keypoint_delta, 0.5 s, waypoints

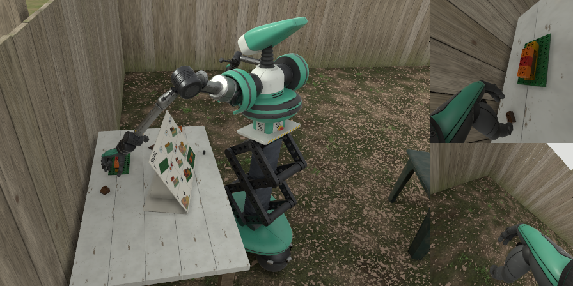R 145 870 2142, -1 100 1, -19 -1 98, 53, tips 15 13 124, 23 80 126, 6 81 125, -10 40 66, -21 39 60. L -405 915 1112, -15 96 -25, 85 0 -52, 54, tips 15 -12 124, 24 -81 126, 7 -81 126, -10 -40 66, -22 -39 60. Base. Camera 1001, 3 55 83, 100 -5 0

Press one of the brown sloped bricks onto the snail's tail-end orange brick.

R500501500t500500500i500500500m500500500r500501499l501500500 L472526452495501502503502515t500500500i500500500m500500500r500500499l500500500 B500500500
